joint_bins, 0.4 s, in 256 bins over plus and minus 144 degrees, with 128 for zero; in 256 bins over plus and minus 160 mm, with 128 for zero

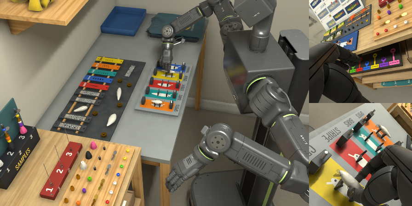R joints 71 99 -102 100 131 -56 -96, 309 -446 871, -3 -1 -100, 29 96 -1, 5, tips 15 27 104, 14 51 105, 6 38 53, -9 36 47, -18 35 43. L joints 120 104 -104 136 -109 78 -138, 381 389 1073, 0 0 -100, -99 -17 0, 81, tips 13 10 103, 18 -89 104, 3 -90 105, -11 -90 102, -24 -88 86. Torso joints 741. Base. Camera 519 1006 1963, -7 -74 -67, -99 11 -2

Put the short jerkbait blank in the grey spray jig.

128 127 127 127 128 129 127 0 127 126 130 128 131 129 128 128 128 128 128 128 128 128 128 128 128 128 128 128 128 128 255 128 128 128 128 128 128 128 128 128 128 128 128 128 128 128 128 128 128 128
